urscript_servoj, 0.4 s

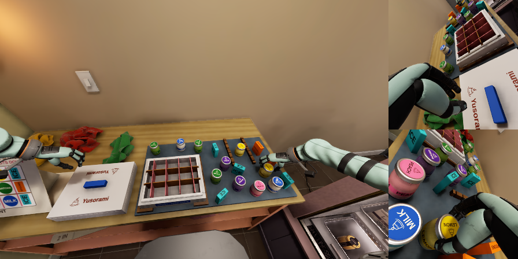R joints 14 81 -34 95 128 -53 -50, 387 -403 84, 0 0 -100, 52 85 0, 45, tips 13 10 105, 18 67 105, 4 68 106. L joints 75 98 -96 96 160 -57 -65, 410 415 204, 0 0 -100, -42 91 0, 15, tips 13 -25 104, 18 -53 106, 3 -54 105. Torso joints 331. Base. Camera 100 -9 646, 72 -8 -69, -10 -99 0
servoj([0.2362, 1.4095, -0.5848, 1.6600, 2.2308, -0.9226, -0.8769]) # right
rq_move(113) # right
set_thumb([0.013, 0.010, 0.105]) # right
set_index([0.018, 0.067, 0.105]) # right
set_middle([0.004, 0.068, 0.106]) # right
servoj([1.3023, 1.7079, -1.6708, 1.6701, 2.7907, -0.9876, -1.1364]) # left
rq_move(206) # left
set_thumb([0.013, -0.025, 0.104]) # left
set_index([0.018, -0.053, 0.106]) # left
set_middle([0.003, -0.054, 0.105]) # left
set_torso([0.331])
set_base([0.000, 0.000, 0.0000])

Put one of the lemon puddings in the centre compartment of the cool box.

servoj([0.2390, 1.4243, -0.5789, 1.6713, 2.2399, -0.9282, -0.8660]) # right
rq_move(168) # right
set_thumb([0.014, 0.034, 0.100]) # right
set_index([0.017, 0.051, 0.102]) # right
set_middle([0.004, 0.059, 0.103]) # right
rq_move(207) # left
set_index([0.018, -0.054, 0.106]) # left
set_middle([0.002, -0.054, 0.105]) # left
set_base([0.000, 0.000, 0.0001])
